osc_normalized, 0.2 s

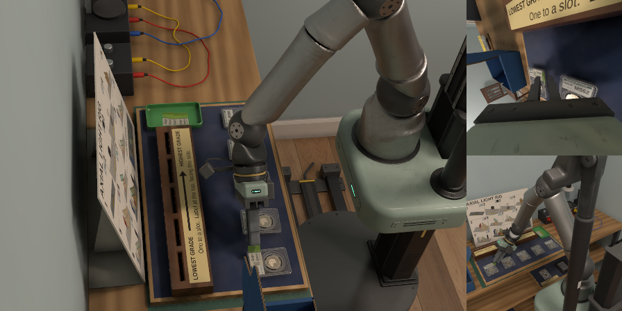R 410 272 873, -1 67 -74, 1 -74 -67, 14. Camera 642 1015 2043, -15 -63 -76, -99 14 7

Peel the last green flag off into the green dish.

[-0.001, 0.037, -0.039, 0.000, 0.000, 0.000, 0.75]
